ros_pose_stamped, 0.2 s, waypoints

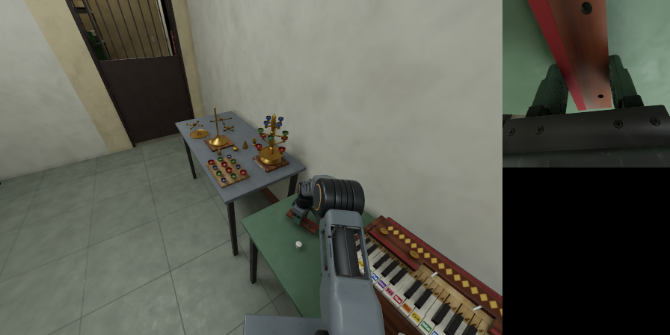R 596 -42 40, 1 -1 -100, -74 67 -1, 49. Base. Camera 26 171 792, 78 4 -62, 5 -100 0
pose: {position: {x: 0.5962, y: -0.0422, z: 0.0400}, orientation: {x: -0.404, y: 0.915, z: -0.005, w: 0.004}}
gripper: {position: 0.0489}
base: {forward: 0.0000, left: 0.0000, turn_left: 0.000}

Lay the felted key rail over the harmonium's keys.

pose: {position: {x: 0.5801, y: -0.0590, z: 0.0879}, orientation: {x: -0.459, y: 0.889, z: -0.003, w: 0.000}}
gripper: {position: 0.0390}
base: {forward: 0.0003, left: 0.0000, turn_left: 0.001}
